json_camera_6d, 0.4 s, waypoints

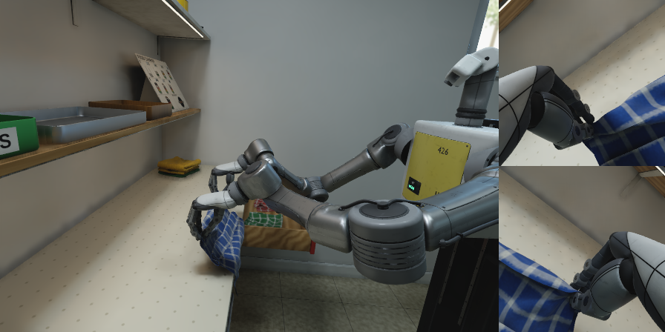R -123 108 1041, -29 92 26, -96 -29 -4, 0, tips 16 36 134, 25 51 135, 7 53 136, -12 52 131. L -133 182 765, -30 92 26, 95 30 4, 0, tips 17 -41 134, 25 -56 136, 6 -56 135, -11 -52 131. Base. Camera 1313, 7 -96 -26
{"right": {"position": [-0.123, 0.108, 1.041], "rotation": [-0.043, 0.262, -0.964, -0.956, -0.291, -0.037], "gripper": 0.000, "thumb": [0.016, 0.036, 0.134], "index": [0.025, 0.051, 0.135], "middle": [0.007, 0.053, 0.136], "ring": [-0.012, 0.052, 0.131]}, "left": {"position": [-0.133, 0.182, 0.765], "rotation": [0.036, -0.262, 0.965, 0.954, 0.296, 0.045], "gripper": 0.000, "thumb": [0.017, -0.041, 0.134], "index": [0.025, -0.056, 0.136], "middle": [0.006, -0.056, 0.135], "ring": [-0.011, -0.052, 0.131]}, "base": [0.000, 0.000, 0.000]}

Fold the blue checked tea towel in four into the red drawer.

{"right": {"position": [-0.094, 0.085, 1.020], "rotation": [-0.043, 0.263, -0.964, -0.926, -0.373, -0.061], "gripper": 0.000, "thumb": [0.017, 0.047, 0.131], "index": [0.023, 0.045, 0.132], "middle": [0.006, 0.047, 0.134], "ring": [-0.012, 0.052, 0.131]}, "left": {"position": [-0.104, 0.160, 0.742], "rotation": [0.040, -0.261, 0.964, 0.923, 0.379, 0.064], "gripper": 0.000, "thumb": [0.018, -0.052, 0.130], "index": [0.023, -0.048, 0.133], "middle": [0.007, -0.053, 0.133], "ring": [-0.011, -0.053, 0.131]}, "base": [0.000, 0.000, 0.000]}
